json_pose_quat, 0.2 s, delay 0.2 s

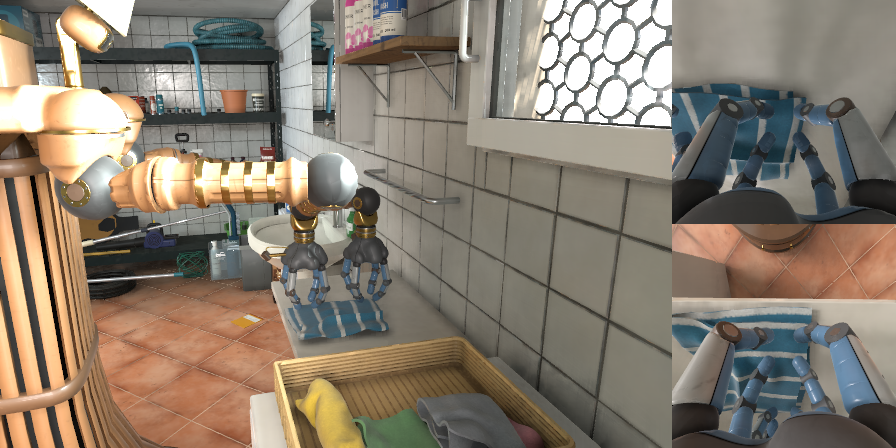R 557 30 45, -2 0 -100, 74 67 -2, 46, tips 0 -33 179, 33 0 179, 0 33 179, -33 0 179. L 743 21 45, 0 0 -100, 74 67 0, 46, tips 0 33 179, 33 0 178, 0 -33 178, -33 0 179. Base. Camera 253 -1242 611, 29 92 -25, 95 -30 -1
{"right": {"position": [0.557, 0.030, 0.045], "rotation": [0.009, -0.405, -0.914, 0.005], "gripper": 0.046, "thumb": [0.000, -0.033, 0.179], "index": [0.033, 0.000, 0.179], "middle": [0.000, 0.033, 0.179], "ring": [-0.033, 0.000, 0.179]}, "left": {"position": [0.743, 0.021, 0.045], "rotation": [0.001, -0.404, -0.915, 0.000], "gripper": 0.046, "thumb": [0.000, 0.033, 0.179], "index": [0.033, 0.000, 0.178], "middle": [0.000, -0.033, 0.178], "ring": [-0.033, 0.000, 0.179]}, "base": [0.000, 0.000, 0.000]}

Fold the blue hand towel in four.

{"right": {"position": [0.556, 0.030, 0.029], "rotation": [0.009, -0.405, -0.914, 0.003], "index": [0.033, 0.000, 0.178]}, "left": {"position": [0.744, 0.022, 0.029], "rotation": [0.001, -0.404, -0.915, -0.001], "gripper": 0.047, "index": [0.034, 0.000, 0.179]}}
